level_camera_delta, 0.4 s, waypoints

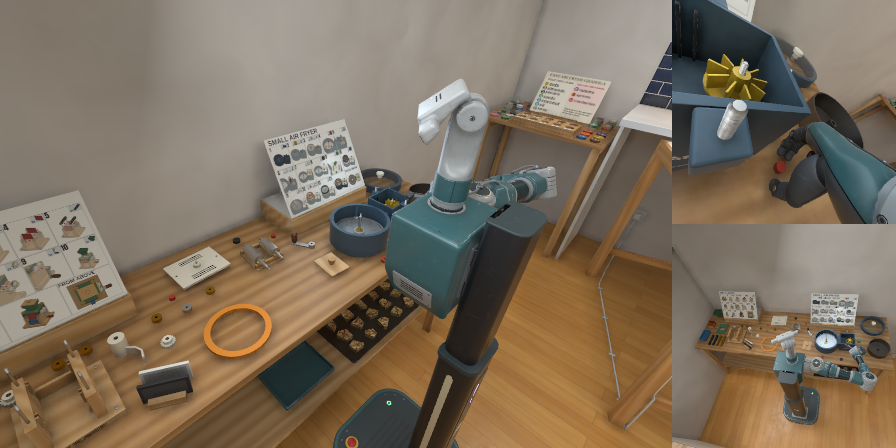R 383 800 1253, -1 100 1, -9 -1 100, 34, tips 15 22 124, 24 71 125, 6 71 125, -10 40 66, -21 39 60. Base. Camera 815, 3 55 83, 100 -5 0

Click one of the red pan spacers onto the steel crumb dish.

R501502500500500500479t500505500i500493500m500493500r500501500l500500499 B499500500
